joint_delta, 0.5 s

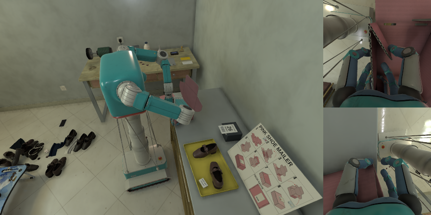R joints 60 31 -91 97 69 -75 -46, 325 -131 843, -14 -9 -99, -61 79 2, 28, tips 0 -21 123, 20 0 123, 0 21 124, -21 0 123. L joints 76 17 -99 98 71 -66 -27, 319 11 888, 0 -1 -100, 61 79 -1, 50, tips 0 40 123, 24 0 122, 0 -23 122, -22 0 122. Torso joints 582. Base. Camera 53 -998 1842, 14 73 -67, 97 -25 -6

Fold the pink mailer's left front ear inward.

R513501489500503499423499t500500501i500500500m500499500r500500501 L507502500473521511404451t500470489i465500479m500534478r534500478 B500500500
